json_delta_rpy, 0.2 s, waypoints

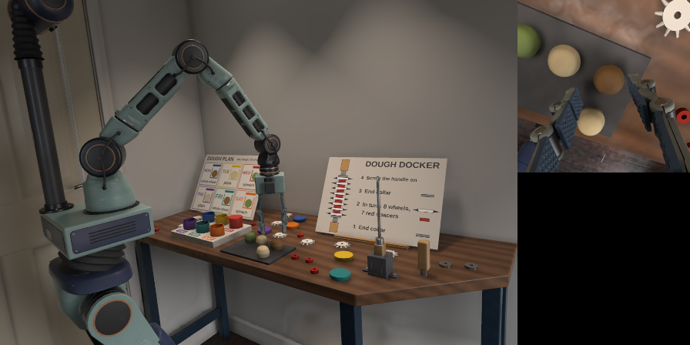R 484 -167 85, 0 1 -100, 71 -70 -1, 56. Base. Camera -298 -1020 472, 65 74 -17, 74 -66 -8

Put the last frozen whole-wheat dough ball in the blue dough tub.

{"arm": {"position": {"x": 1.8, "y": -9.0, "z": -4.0}, "rotation": {"roll": -0.4, "pitch": -0.2, "yaw": 0.0}}, "base": {"forward": 0.1, "left": -0.1, "turn_left": 0.0}}
